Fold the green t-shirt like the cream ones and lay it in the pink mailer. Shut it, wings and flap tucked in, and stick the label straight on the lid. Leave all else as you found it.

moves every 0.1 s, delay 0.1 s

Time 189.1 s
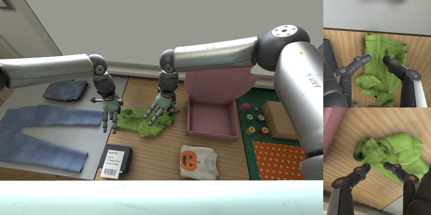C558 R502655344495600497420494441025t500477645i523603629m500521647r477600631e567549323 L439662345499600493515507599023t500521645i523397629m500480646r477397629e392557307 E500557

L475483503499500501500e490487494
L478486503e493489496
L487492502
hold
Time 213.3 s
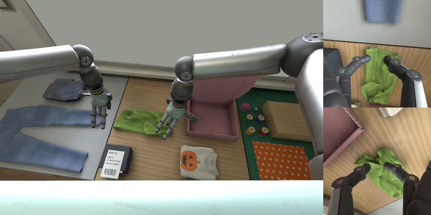C558 R514653330497600496437495422025t500478645i523603629m500521647r477602629e583551319 L429655347499600492515508599025t500522645i523397629m500479646r477399630e386551304 E500557

R505499497500492500500
hold
hold
R501499499500500500500
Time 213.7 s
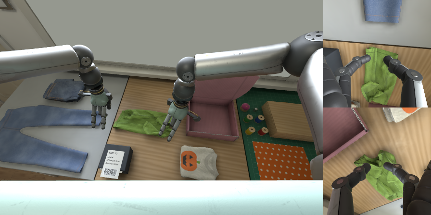C558 R516653329497600496445495417025t500478645i523603629m500521647r477602629e584551319 L428655347499600492515508599025t500522645i523397629m500479646r477399630e386551304 E500557

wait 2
R500504502501498500500t500497500m500503500e494500502
R499508505501495500500t500493500m500507500
R498510506500494500500t500490500m500510500
R498511506500494500500
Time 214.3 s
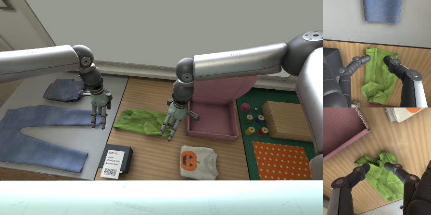C558 R515655330497600496448495415030t500475645i523603629m500523647r477602629e582551320 L428655347499600492515508599025t500522645i523397629m500479646r477399630e386552304 E500557

R499513506501493500500
R499514507501493500500
R499515506501493500500
R499516505501492500500
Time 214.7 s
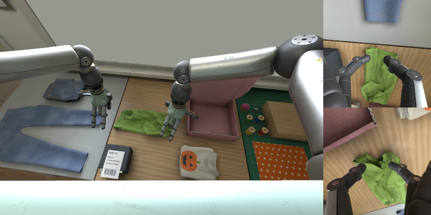C558 R514660333498600496457496410045t500468645i523603629m500531647r477602629e579553320 L429655347499600492515508599025t500522645i523397629m500479646r477399630e386552304 E500557

R499518503501491500500
R500518502501492500500
R500517501501495500500
R501517500
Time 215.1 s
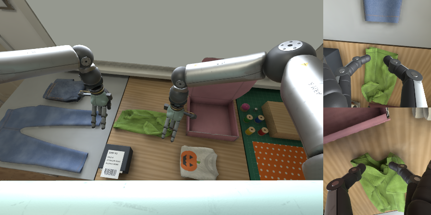C558 R514668335499600497468497405046t500467645i523603629m500531647r477602629e576557320 L429655347499600492515508599025t500522645i523397629m500479646r477399630e386551304 E500557

R501516499
R501516498500500500500
R501514499
R501513499t500498500m500502500
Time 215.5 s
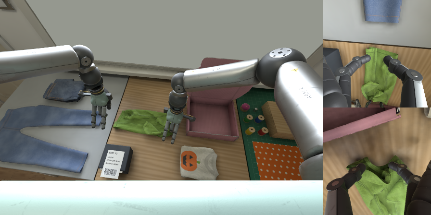C558 R514676335499600497470497405046t500467645i523603629m500531647r477602629e574562320 L428655347499600492515508599025t500522645i523397629m500479646r477399630e386551304 E500557

R501507500t500497500
Rt500498500
R501501500t500495500m500504500
R502501501t500496500m500502500
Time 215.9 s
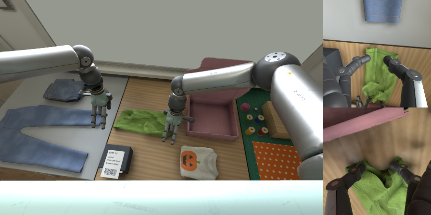C558 R514679336499600497470497405048t500467645i523603629m500532647r477602629e573564320 L429655347499600492515508599025t500522645i523397629m500479646r477399630e386552304 E500557

R502501502t500492500m500505500
Rt500494501m500502500
R502501501t500491501m500506500
Rm500504500
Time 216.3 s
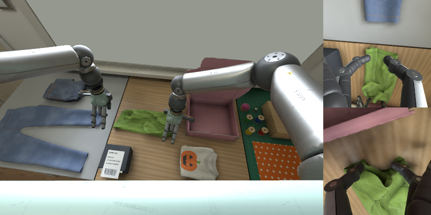C558 R514679337499600497470497405055t500463644i523603629m500536647r477602629e573564320 L429655347499600492515508599025t500522645i523397629m500479646r477399630e386552304 E500557

R502501501t500489501m500507500
Rt500492500m500503500
R502501501t500489500m500503500
R502501501
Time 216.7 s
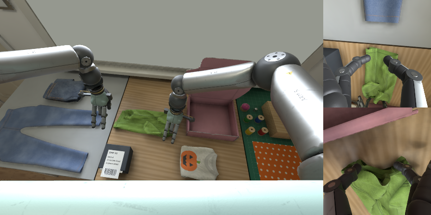C558 R514679337499600498470497405067t500457645i523603629m500542647r477602629e573564320 L429655347499600492515508599025t500522645i523397629m500479646r477399630e386552304 E500557

Rt500488500m500505500
R502501501m500506500
Rm500506500
hold
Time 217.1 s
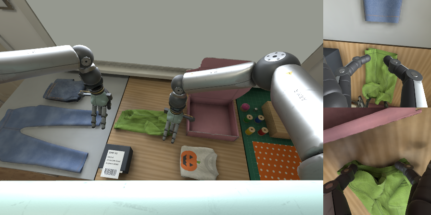C558 R514679338499600498470497405079t500448645i523603629m500545647r477602629e573564320 L429655347499600492515508599025t500522645i523397629m500479646r477399630e386552304 E500557

Rt500497500m500503500
Rt500504500m500496500r500500501
Rt500509500i500497502m500489500r500497503
Rt500513500i500494505m500484499r500494505
Rt500513500i500492507m500487499r500494505
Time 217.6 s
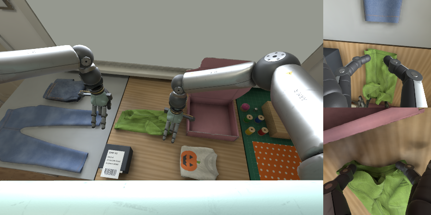C558 R514679338499600498470498405077t500448645i523602630m500544647r477602630e573564320 L429655347499600492515508599025t500522645i523397629m500479646r477399630e386552304 E500557

Ri500494505m500493499r500494505
Rm500498500r500494505
Rt500507500i500499501m500499500r500493505
Ri500502498r500497502
